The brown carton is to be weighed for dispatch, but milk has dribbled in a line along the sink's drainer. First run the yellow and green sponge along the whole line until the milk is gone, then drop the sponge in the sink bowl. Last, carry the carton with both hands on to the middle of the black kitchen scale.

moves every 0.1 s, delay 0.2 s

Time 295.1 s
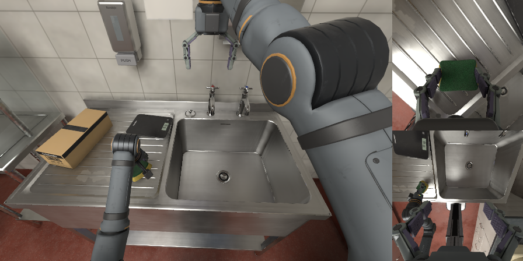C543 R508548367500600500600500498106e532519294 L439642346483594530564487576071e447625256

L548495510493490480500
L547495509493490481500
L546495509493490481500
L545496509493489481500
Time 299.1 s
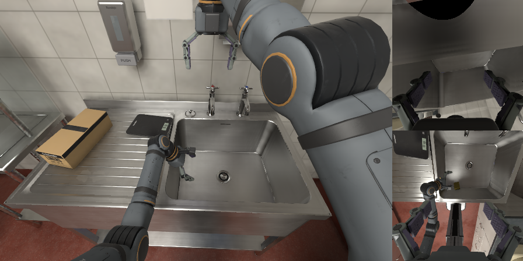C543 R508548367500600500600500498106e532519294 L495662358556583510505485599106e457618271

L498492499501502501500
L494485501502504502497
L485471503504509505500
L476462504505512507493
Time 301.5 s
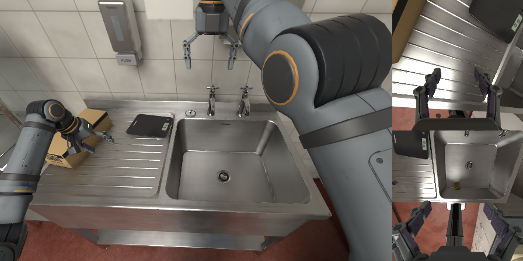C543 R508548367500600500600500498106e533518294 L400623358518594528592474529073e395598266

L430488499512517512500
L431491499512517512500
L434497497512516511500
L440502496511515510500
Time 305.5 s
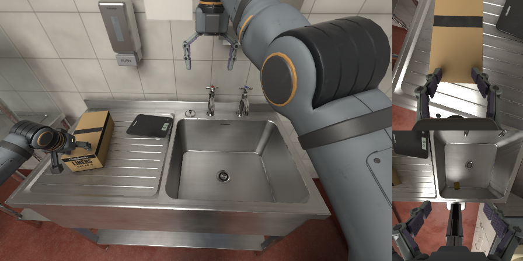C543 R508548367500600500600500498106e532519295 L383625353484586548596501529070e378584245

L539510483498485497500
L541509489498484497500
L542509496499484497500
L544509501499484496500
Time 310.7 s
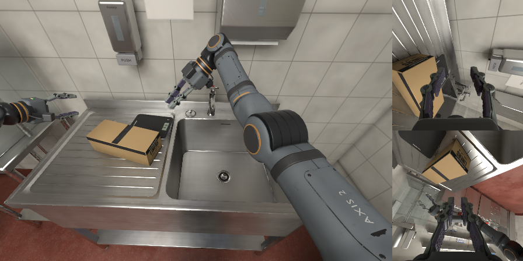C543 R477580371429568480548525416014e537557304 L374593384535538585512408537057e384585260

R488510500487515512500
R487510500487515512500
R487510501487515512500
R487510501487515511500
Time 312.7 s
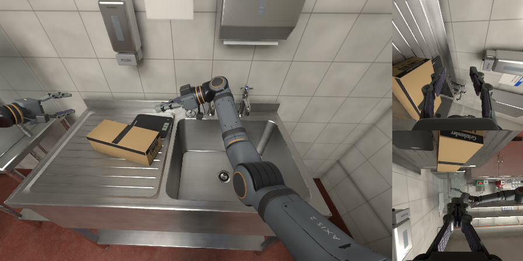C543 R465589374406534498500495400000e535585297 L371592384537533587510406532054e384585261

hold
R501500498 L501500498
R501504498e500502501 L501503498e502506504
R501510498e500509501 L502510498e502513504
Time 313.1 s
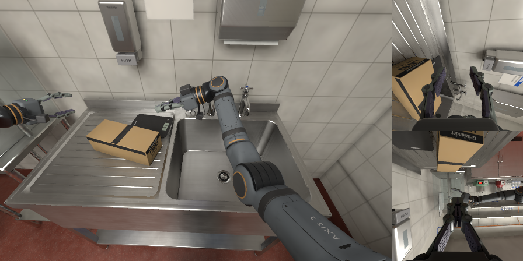C543 R465589374406534498500495400000e535585296 L371592384537533587510406532054e384585261

R501517498e500516502 L502517498e502520504
R501523498e500521501 L502524498e502525504
R501529499e500524501 L501529498e503528504
R501530498e500525501 L501530498e503529504
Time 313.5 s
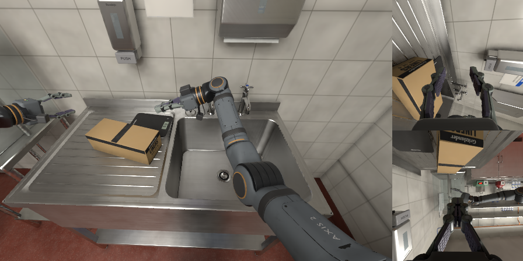C543 R465589374406534498500495400000e535585297 L371592384537533587510406532054e384585261

R501528498e501525501 L501528498e503529504
R502527498e500525501 L501527498e503529504
R502527498e500525501 L501526498e502529504
R502527498e500525501 L501526498e502529504
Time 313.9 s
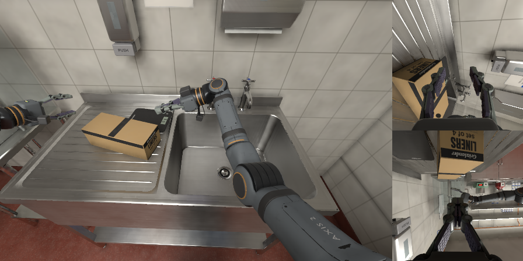C543 R465591374406534498500495400000e535585296 L371593384537533587510406532054e384586261

R501525498e500524502 L502524498e502528504
R501525498e500524502 L502525498e502528504
R501525498e500524502 L502525498e502528504
R501526498e500524502 L501526498e502528504
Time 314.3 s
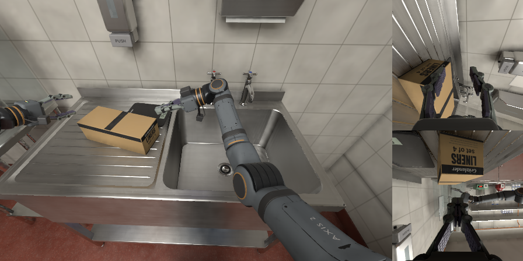C543 R465591374406534498500495400000e535586296 L371593384537533587510406532054e384586261

R501525498e500524502 L501525498e502528504
R501526499e500524502 L501526498e502528504
R501526499e500524502 L501526498e502528504
R501526498e500524501 L501525498e502528504
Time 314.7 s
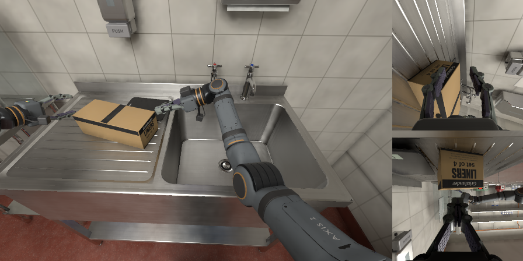C543 R465591374406534498500495400000e535586296 L371593384537533587510406532054e384586261

R501525498e500524501 L501524498e502527504
R501524498e500524501 L502523499e502527504
R501522498e500523502 L502522498e502527504
R501517498e500521502 L501517498e501525504
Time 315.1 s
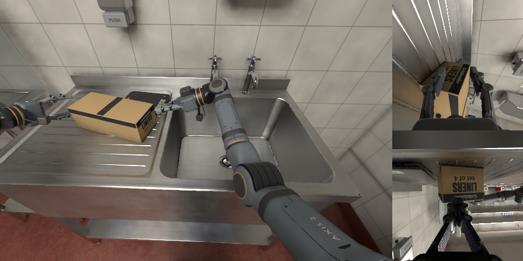C543 R465591374406534498500495400000e535585296 L371593384537533587510406532054e384586261

R501511498e500514502 L501511498e501517504
hold
hold
hold
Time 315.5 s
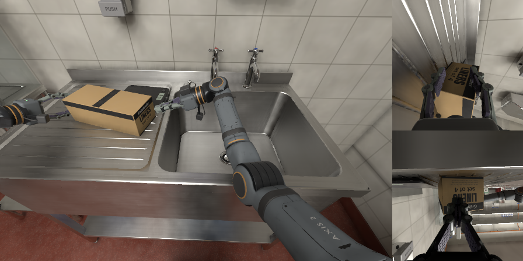C543 R465589374406534498500494400000e535585297 L371592384537533587510406532054e384585261

hold
hold
hold
R501499499
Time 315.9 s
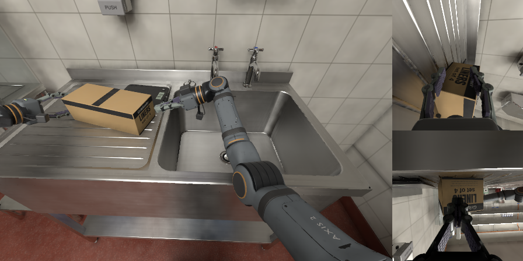C543 R465589374406534498500495400000e534585297 L371592384537533587510406532054e384585261

R497499499 L505499498
R492498499 L508499498
R489498499 L510499497
R488498499 L509499497499500500500
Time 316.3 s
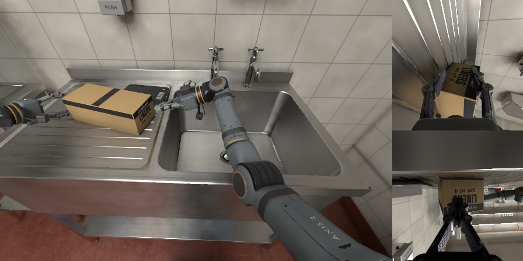C543 R464589374406534498500495400000e534584297 L372592384537533587510406532054e384585260

R491498499 L508499497
R493499499 L507499498
R496499499 L507499498
R496499499 L506498498
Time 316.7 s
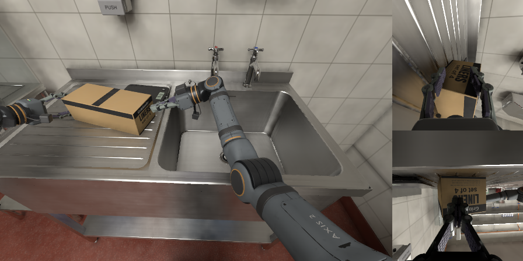C543 R460589374406534498501495400000e533583297 L374592384537534587510406532054e384585259

R497499499 L507498498
R496499499 L507498498
R496499498 L508498498
R496498498
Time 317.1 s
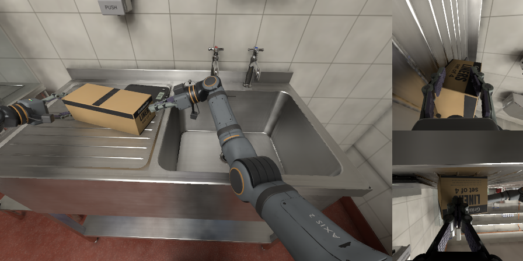C543 R459589375406535498500495400000e532582298 L375592384536534587510406533054e383585258

R496495498500500500500 L508494499
R496490499 L508489499
R496484499 L509483500
R496479499 L509478500
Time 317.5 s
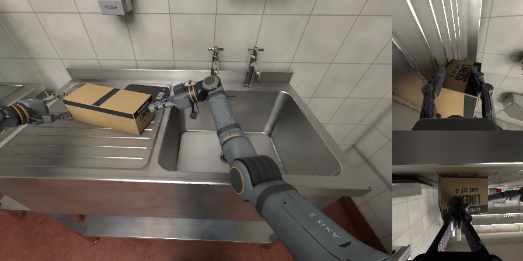C543 R459589375406535498500495400000e532581298 L376592383535534587510406533054e383585258

R496478498 L510477500
R496480498 L509479500
R495486498 L509486499
hold
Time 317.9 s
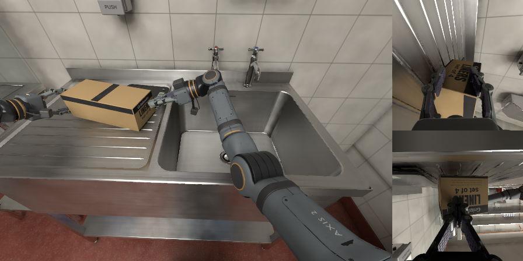C543 R459584376406535498500494400000e533578299 L376587384535534587510406533053e383584259

hold
hold
hold
hold
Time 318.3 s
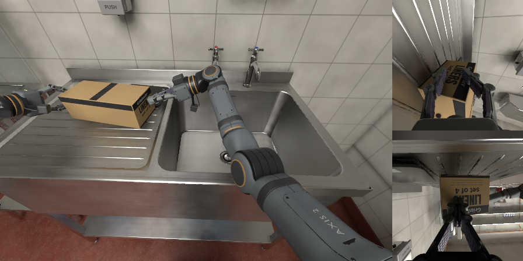C543 R459581376407535498500494400000e533576299 L377584384535534587509406533051e383583260

hold
hold
hold
hold
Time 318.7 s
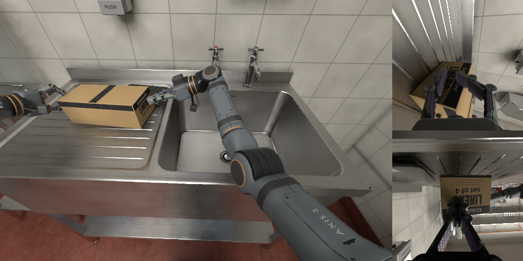C543 R459581376406535498500494400000e533576299 L377584384536534587510406533048e383583260

R497500496 L505498498
R497504496
R497509497 L505499498
R497512497 L505500498
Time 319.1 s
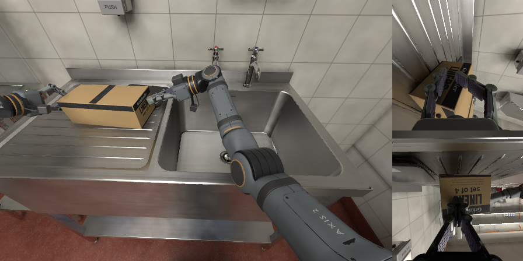C543 R459581376406535498500495400000e533577299 L377584384536534587510406533048e383583260

R498514497 L506500498
R498514496 L506500498
R497512496 L506500498
R497510496 L504501498
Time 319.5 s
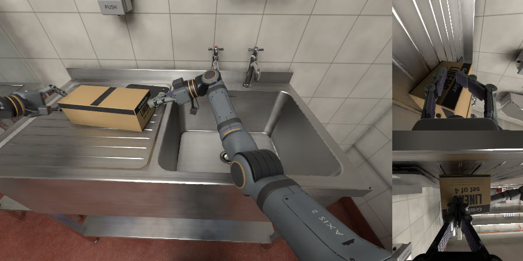C543 R459585376406535498500494400000e533578299 L377585384536534587511406533049e383584260

R499505498 L500500499
R502502499501500500500 L496501501
R506501500501500500500 L491500502500501499500
R508500501502500500500 L489500501501501499460
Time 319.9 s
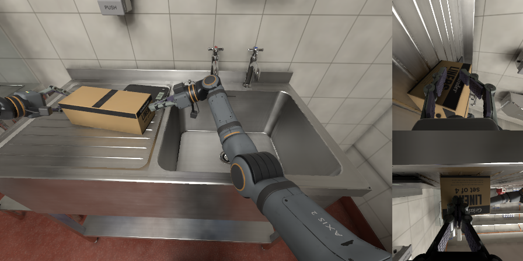C543 R459589376406535498500495400000e533579299 L376585385536534587511406532050e383584260

R508499500 L491499497502501499460
L496499490504501498460
L499501483508502496500
L499503478510502495460
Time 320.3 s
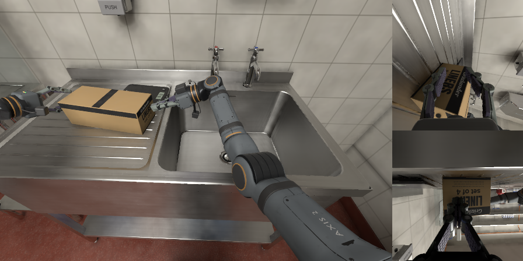C543 R461590377406535499500496400000e534580299 L373586385538533587510406532053e384584262

L499504478510502495464
L499502482508501496500
L500500488506501497500
hold
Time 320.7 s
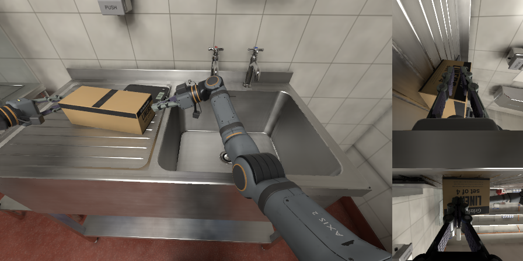C543 R461590377406535499500497400000e534580299 L373587380541523589506403522008e380582254

hold
hold
hold
hold
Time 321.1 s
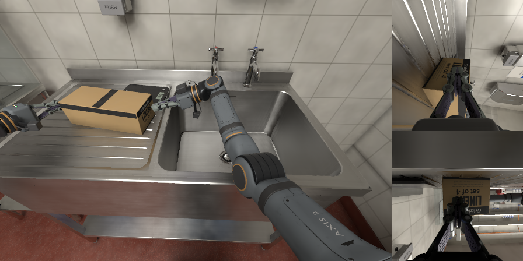C543 R461590377406535499500497400000e534580299 L372587377542517589503402517000e379580250

hold
R501498498
R502497497
R502497496
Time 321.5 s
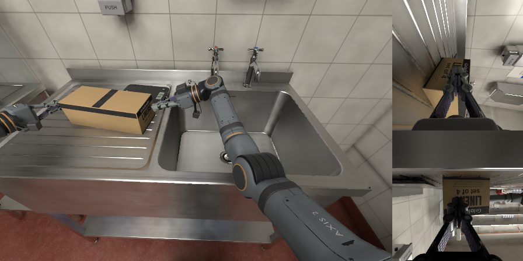C543 R461590377406535499500497400000e534580299 L372587377542517589503402517000e379581250

hold
hold
hold
hold
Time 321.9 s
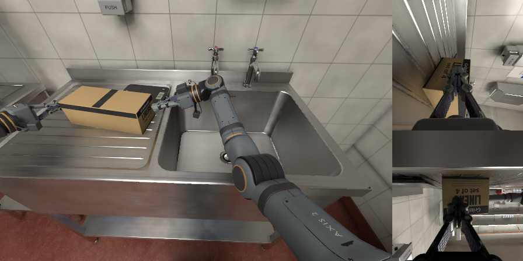C543 R462589377406535499500497400000e534581298 L372587377542517589503402517000e379581250

R497499498500499500500 L505498497
R493499498 L510498496
R490499498 L514498495
R489499498 L514498495500500501500
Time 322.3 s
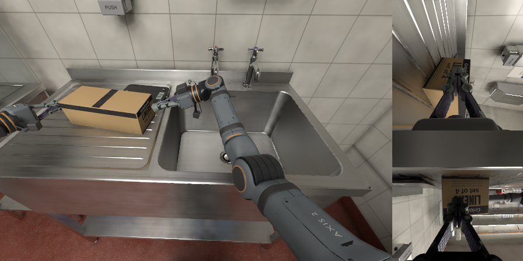C543 R461589376406535499500497400000e534581298 L372587377542517589503402517000e378580250

R491500498 L513498495
hold
R493500497 L511499497
R494500497 L510499497
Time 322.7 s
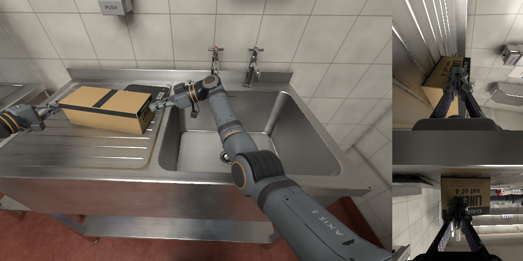C543 R459589377406535498501497400000e533578299 L375587377540517590504402517000e377578247

hold
hold
hold
R495498497 L509497498
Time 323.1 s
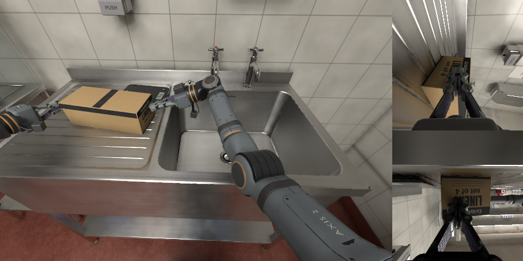C543 R459589377406535498501497400000e533578299 L375587376539518590504402517000e377577247

R495494498 L510493498
R495488498 L510487499
R495481499 L511480500
R495476498500499501500 L511476499
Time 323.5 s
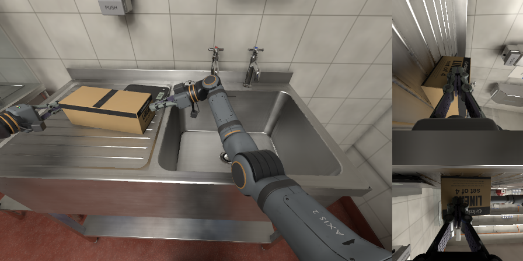C543 R460589377406535498501496400000e533577299 L375587376540518590504402518000e377577247

R494476497 L511476498
R494480497 L510480498
L510487498
R493492496
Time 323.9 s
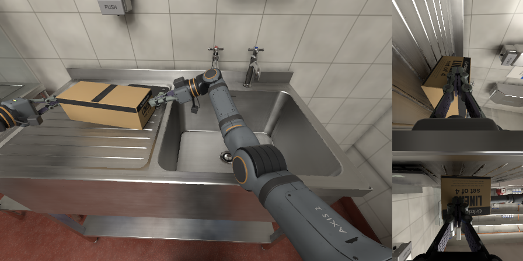C543 R460584378407535498501496400000e534574300 L375581377540518590504402518000e376575247

hold
hold
hold
R494496495500500501500 L510496498
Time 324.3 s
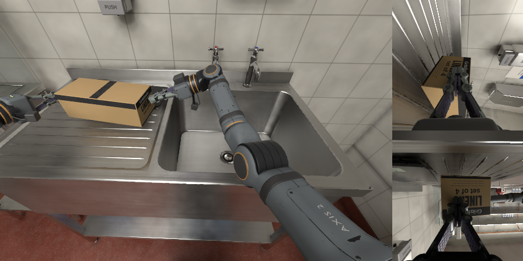C543 R460581378407535498501496400000e534572301 L376579377539518590504402518000e376574247

R495496498500502501500 L511496501
R497496503501504501500 L513495507
R501495510502508502500 L517495517
R504494518502512502500 L521493527501501500500
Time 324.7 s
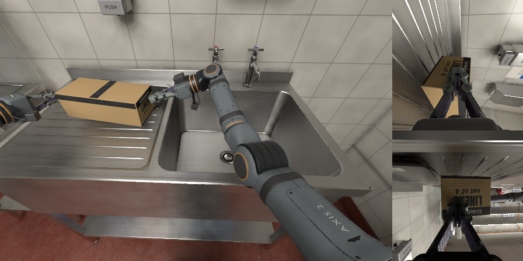C543 R460581378407536498500496400000e534573301 L376579378540518590504402518000e376575248

R508494525503516503500 L524493537
R511494530503518502500 L525493543501500500500
R513495532504519502500 L525494546501500500500
R514496533504520502500 L525496547
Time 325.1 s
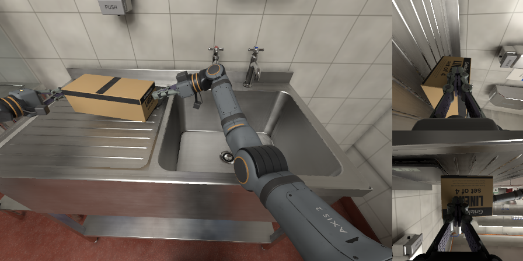C543 R463580385407535511488498401000e535576300 L379578386539518590505402518000e383584258

R515498533504520502500 L524497547500500500500
R516499533504520502500 L523498545500500501500
R515500531503518502500 L522499542500499501500
R513501526503516502500 L520500535
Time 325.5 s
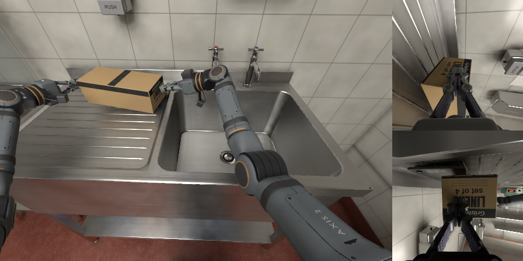C543 R468580396411533533466501406000e535579299 L384578402537518591505402517000e395587277

R509500518502512502500 L516499526
R505499511502508501500 L513498516501500500500
hold
hold
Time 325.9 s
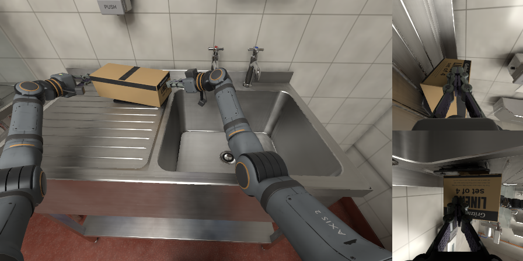C543 R473582406419530550449503414000e535579299 L389579415536519591506402518000e404580290

hold
hold
R498498497501501501500 L507497499
R497500497 L508499501500502500500
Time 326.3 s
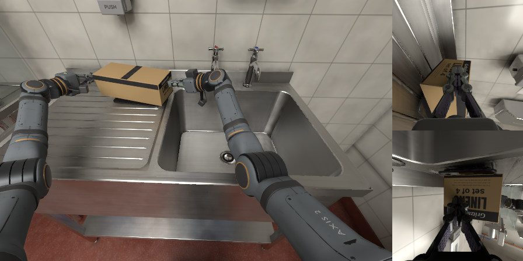C543 R473582408421530553446504416000e535579299 L390579417535518592506402518000e406579292

R496502497501502501500 L508502502500503500500
R495503497 L508504503
R495504497 L508505501501503499500
R496504497500501500500 L509505499
